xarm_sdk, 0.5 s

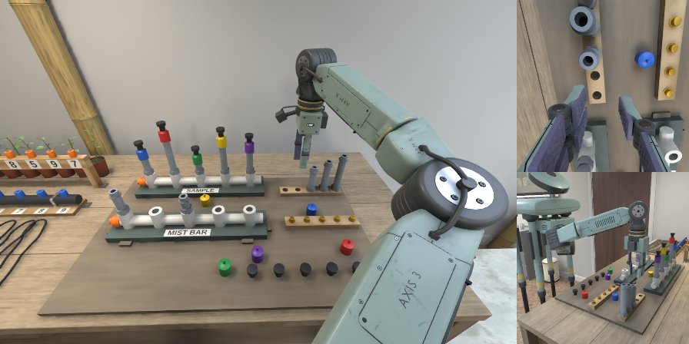R 776 -128 160, -1 0 -100, -100 5 1, 35. Base. Head 0 35. Camera 244 0 489, 81 0 -58, 0 -100 0
arm.set_servo_cartesian([776.4, -127.7, 159.8, 179.6, 0.1, -92.8])
arm.set_gripper_position(249)
base.move(0.0, 0.0, 0.0)
head.move(0.1, 35.4)

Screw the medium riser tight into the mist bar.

arm.set_servo_cartesian([790.1, -171.2, 148.9, 180.0, -0.3, -88.8])
base.move(-0.1, 0.0, 0.0)
head.move(0.3, 35.3)
